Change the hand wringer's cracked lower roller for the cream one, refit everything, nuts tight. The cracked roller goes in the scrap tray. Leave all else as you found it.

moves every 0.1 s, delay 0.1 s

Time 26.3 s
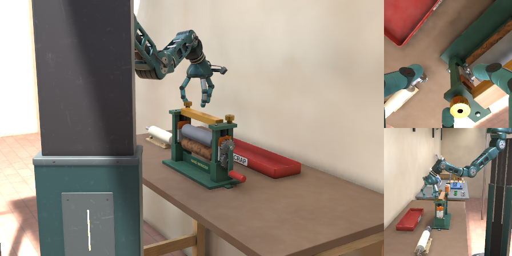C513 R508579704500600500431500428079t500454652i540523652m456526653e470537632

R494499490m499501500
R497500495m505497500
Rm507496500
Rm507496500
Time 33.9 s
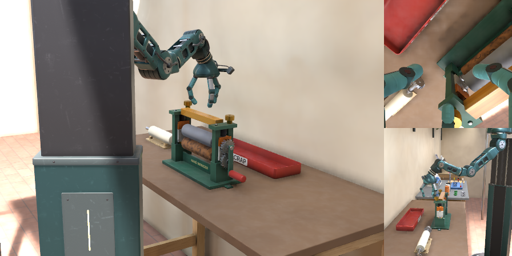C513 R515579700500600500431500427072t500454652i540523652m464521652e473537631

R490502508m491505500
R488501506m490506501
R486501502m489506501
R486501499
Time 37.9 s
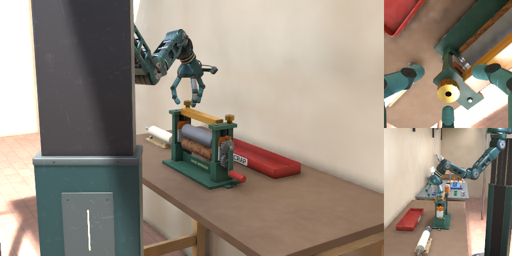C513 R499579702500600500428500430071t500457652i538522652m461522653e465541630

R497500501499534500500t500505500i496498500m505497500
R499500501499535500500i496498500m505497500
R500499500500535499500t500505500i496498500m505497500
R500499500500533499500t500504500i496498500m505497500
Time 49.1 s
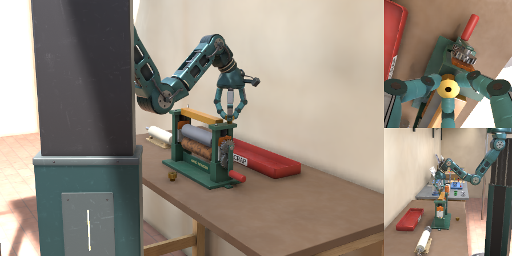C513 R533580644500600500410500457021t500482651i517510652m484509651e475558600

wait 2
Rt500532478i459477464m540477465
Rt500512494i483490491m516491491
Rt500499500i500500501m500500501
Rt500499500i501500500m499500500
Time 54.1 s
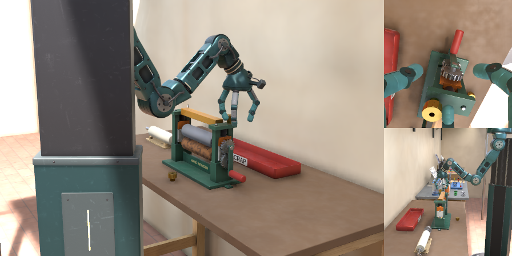C513 R537580632500600500404500471073t500454653i540523653m464521651e476559595

R492499523m496503501
R502500522m494504502
R510500516m495503501
R508500508
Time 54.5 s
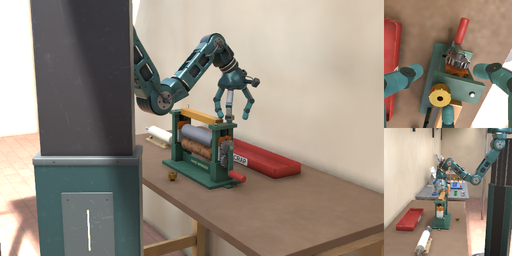C513 R535580640500600500404500471075t500454653i540523653m462522652e476558599

hold
hold
hold
R500500500
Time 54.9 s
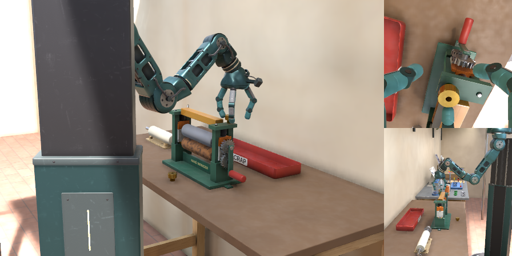C513 R536580641500600500404500471076t500454653i540523653m460523653e477557600

hold
R503500495
R505500487
R505500483
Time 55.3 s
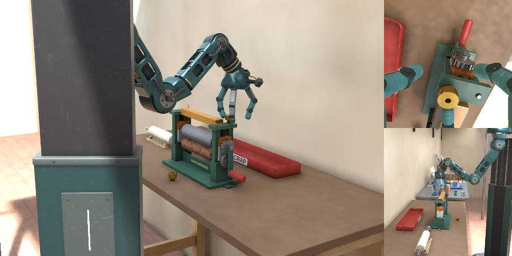C513 R537580640500600500404500471076t500454653i540523653m460523653e477557600

R503500485500500499500
R503500488m505497500
R505500490m507496499
R509500490m509495499
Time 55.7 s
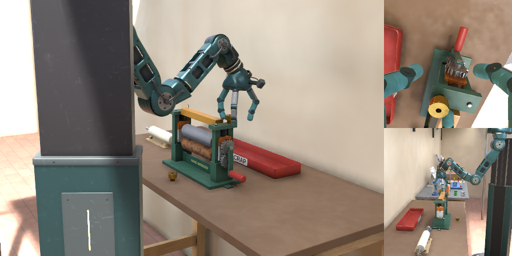C513 R538580635500600500404500471081t500454653i540523653m454527653e477558597

R511500492m511494499
R513500495m513493499
R515500499m514492499
R515500503
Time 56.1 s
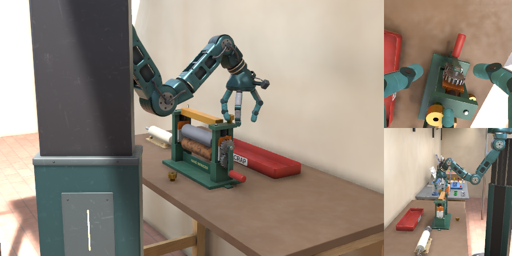C513 R541580631500600500405500470078t500454653i540523653m457525653e478558595

R513500507m507496499
R509500508m502499500
R505500508m499501500
R503499509m497502501
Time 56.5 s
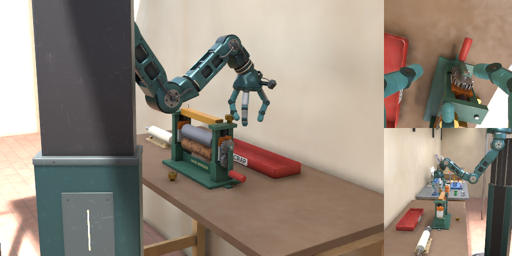C513 R546580633500600500404500471070t500454653i540523653m467519651e481556597

R500500510m495503501
R498500510m494504501
R496501510m492504501
R493501510m491505501
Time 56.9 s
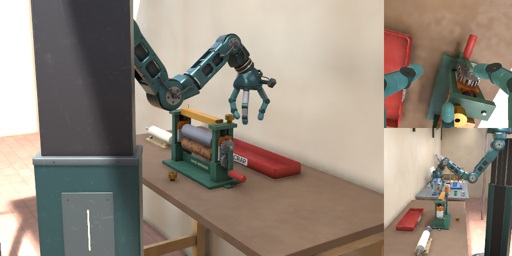C513 R547579637500600500404500471070t500454653i540523653m467519652e482554599

R490501508m489506501
R487501505m488507501
R486501501m488507501
R485501497m489507501
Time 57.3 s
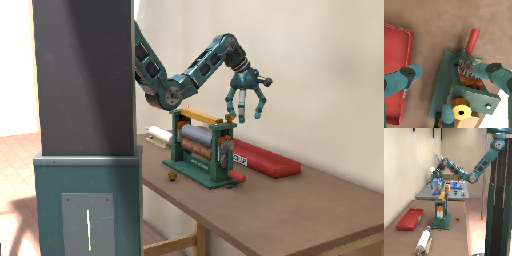C513 R544579641501600501404501472074t500454653i540523653m462522652e481555600

R486500493
R490499491
R494499492m504498500
R497501491m506497500
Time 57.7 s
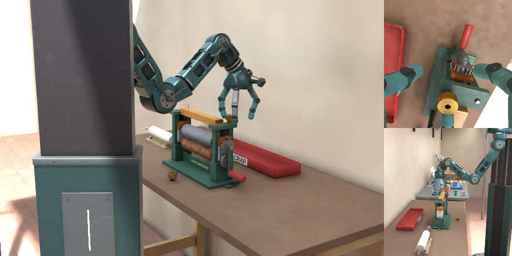C513 R539579638501600500404501471082t500454653i540523653m453527653e478557599

R500501491m508496500
R502500490m508495499
R505499489m510494499
R508500490m511494499
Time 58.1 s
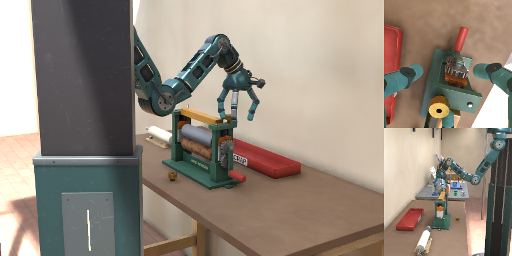C513 R538580635500600500404500471081t500454653i540523653m453527653e477558597

R511500492m512493499
R514499495m514492498
R515499499m513492498
R514500504
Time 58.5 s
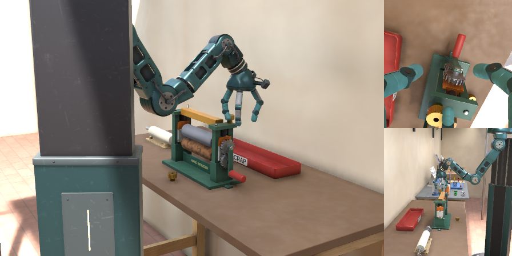C513 R542579631500600500405500470074t500454653i540523653m462522652e478558595

R511501506m502499500
R507500506m496503501
R505499507m493504502
R503499509m492505502
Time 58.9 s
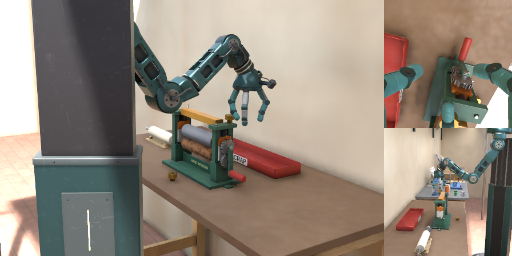C513 R546580633500600500404500471071t500454653i540523653m467519651e481556597

R501501511m492504501
R498501512m492505501
R495501511m491505501
R492501509m490506501
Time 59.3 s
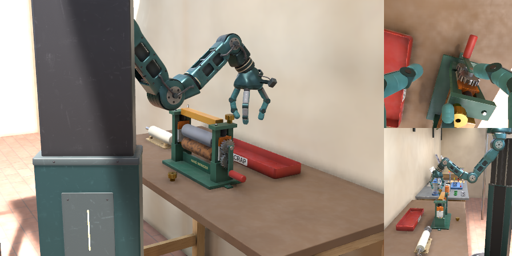C513 R547579637500600500404500471072t500454653i540523653m465520652e483554599

R489501507m489506501
R486501505m489506500
R486501501
R487501497
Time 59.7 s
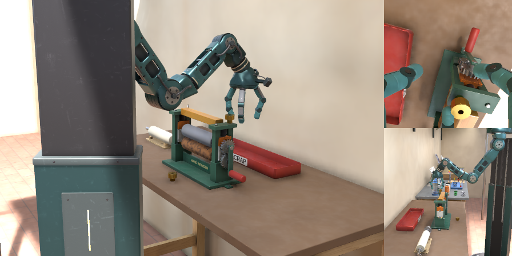C513 R543579641501600500404501472078t500454653i540523653m457525653e481555600

R488500494
R492499495m502499500
Rm505497500
Rm507496500
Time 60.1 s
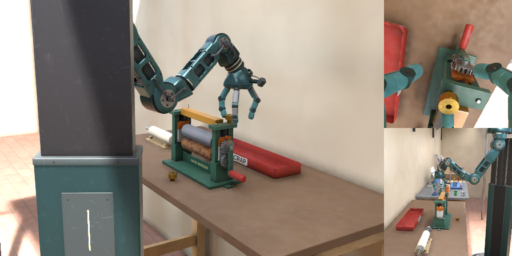C513 R539579639501600500404501471081t500454653i540523653m453527652e478557599

Rm507496500
Rm508496500
R500500496m508495500
R498501493
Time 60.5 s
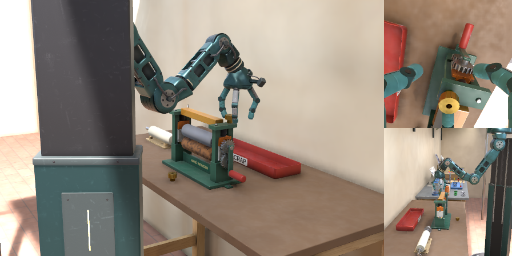C513 R539579639500600500404500471079t500454653i540523653m456525653e478557599

R498501490m509495499
R500500488m510494499
R503500487m511494499
R506500488m512493499
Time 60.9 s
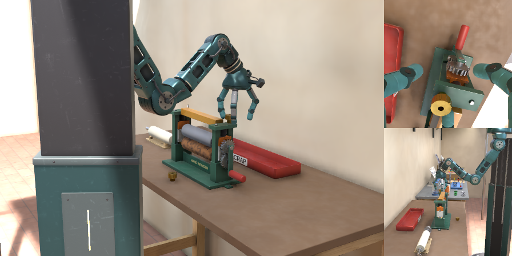C513 R538579636500600500404500471080t500454653i540523653m455526653e477558598

R509500490m513493498
R512500492m514492498
R514500495m514492498
R514500499m507496499
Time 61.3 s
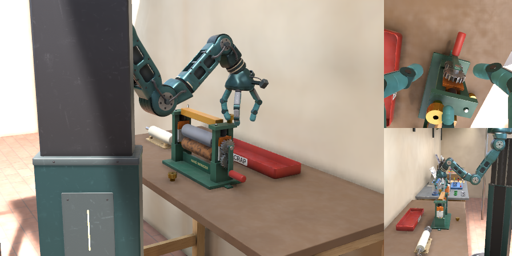C513 R540579632500600500404500470073t500454653i540523653m464521652e478558596

R512500503m502499500
R509500505m494504501
R506500506m492505501
R505500507m490506502
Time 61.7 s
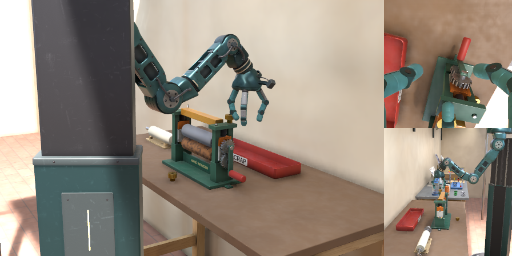C513 R546579633500600500404500471070t500454653i540523653m468519651e481556596

R503500510m490506501
R501501511m491505501
R498501512m491505501
R494501512m490506501
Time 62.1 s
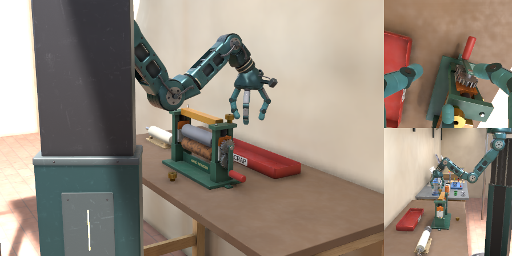C513 R547579636500600500404500471073t500454653i540523653m464521652e483555598

R491501510
R488501507m489506501
R487501504m490506500
R487501501
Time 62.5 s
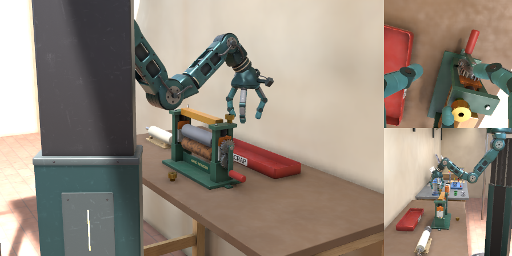C513 R545579640501600500404501472078t500454653i540523653m458524653e482554600

R487501497m496502500
R489500495m500500499
R492500494m506497500
R494500493m507496500
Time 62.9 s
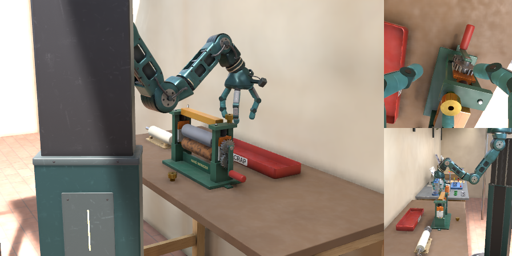C513 R540579639501600500404501471082t500454653i540523653m453527652e479556600

R496500491m508495500
R499500490m508495500
R503499489m508495500
R506500488m510494500
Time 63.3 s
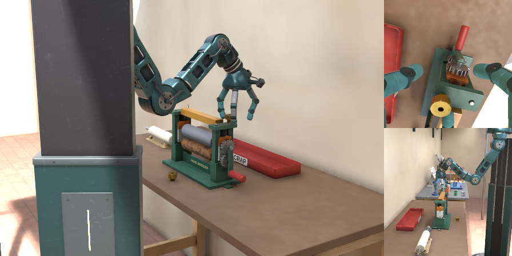C513 R538579636500600500404500471080t500454653i540523653m454526653e477558597

R508500490m511493499
R511500492m513493499
R514500496m514492498
R515499499m512493498
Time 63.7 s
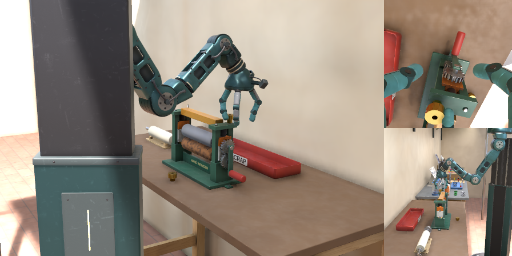C513 R540579632500600500405500470076t500454653i540523653m459523653e478558596

R514500503m505497499
R511500506m499500500
R507500507m495503501
R505500508m493504501
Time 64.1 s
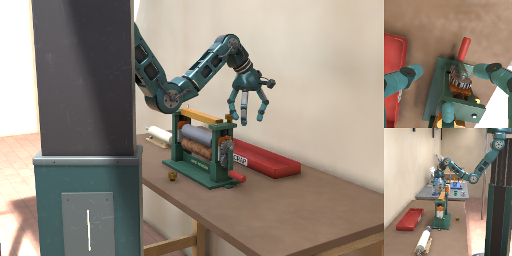C513 R546579633500600500404500471070t500454653i540523653m467519651e481556596

R503500510m492505501
R500501511m492505501
R498501511m491505501
R495501511m490506501
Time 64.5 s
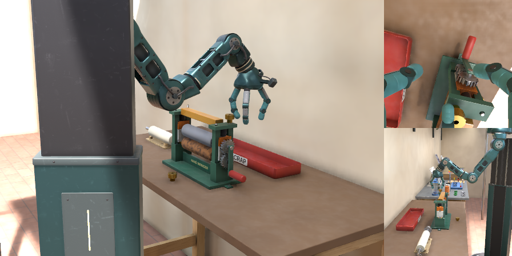C513 R547579636500600500404500471072t500454653i540523653m465520652e483555599

R491501509m489506501
R489501507m489506501
R487501504m489506501
R486501501
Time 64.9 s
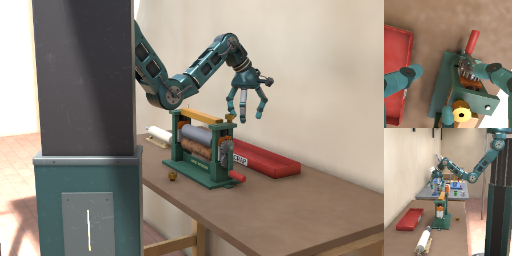C513 R545579640501600500404501472076t500454653i540523653m459523652e482554600

R486500498
R488500495m499501500
R493500495m504498500
Rm506496500
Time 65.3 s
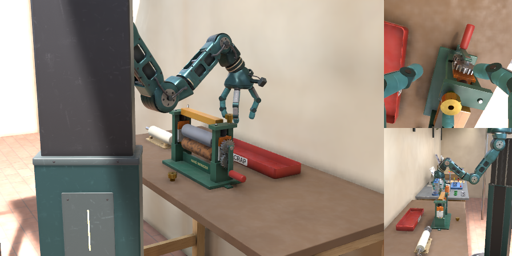C513 R539579639501600500404501471081t500454653i540523653m453527653e479556600

Rm507496500
Rm507496499
Rm508495499
R499500496m508495499
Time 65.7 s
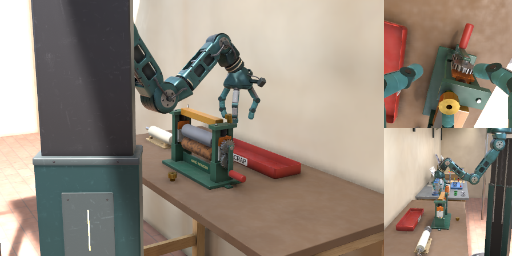C513 R539579639500600500404500471080t500454653i540523653m455526653e478557599

R498499493m509495499
R498499490m509495499
R500500488m510494499
R503499487m511494499
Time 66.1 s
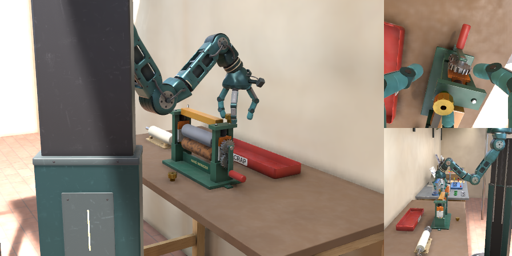C513 R538579637500600500404500471079t500454653i540523653m456526653e477558598

R506499488m512493498
R509500490m513493498
R512500492m514492498
R514499496
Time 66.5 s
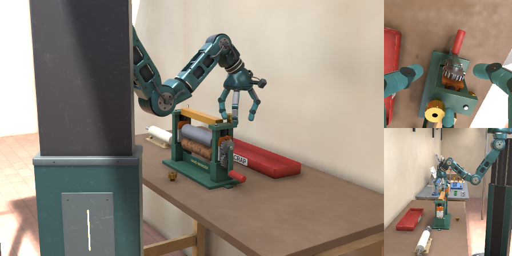C513 R539579632500600500405500470076t500454653i540523653m460523652e477558596

R514500500m506497499
R512500503m501500500
R508500504m494504501
R506499505m492505502
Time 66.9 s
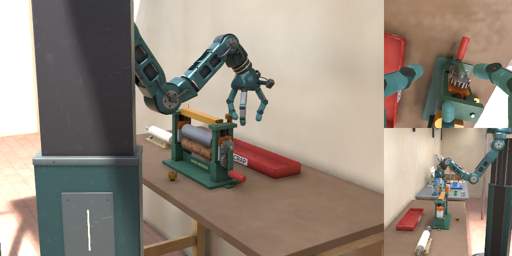C513 R545579632500600500404500471069t500454653i540523653m469518651e480557596

R505500508m490506502
R504500510m490506502
R501501511m491505501
R497501512m491505501
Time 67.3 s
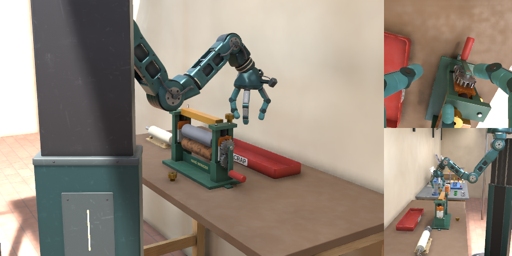C513 R547579635500600500404500471073t500454653i540523653m464521652e483555598

R494501512m490506500
R491502510
R488502507m489506500
R487501504m490506500
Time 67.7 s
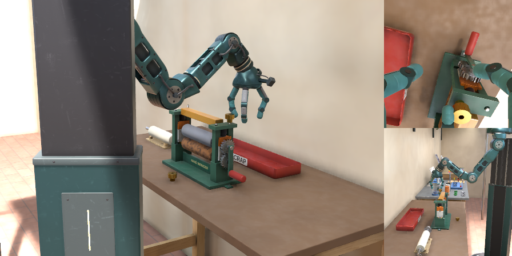C513 R546579639500600500404500471076t500454653i540523653m460523652e482554600

R487500501
R487500497m496502500
R489500495m501499500
R492500494m506497500
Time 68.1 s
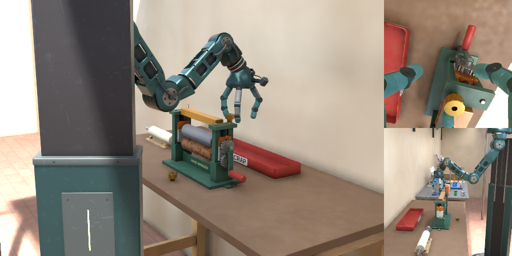C513 R540579640501600500404501471082t500454653i540523653m452528652e479556600

R494500493m507496500
R497500491m508495500
R499500489m508495500
R502500489m509495500
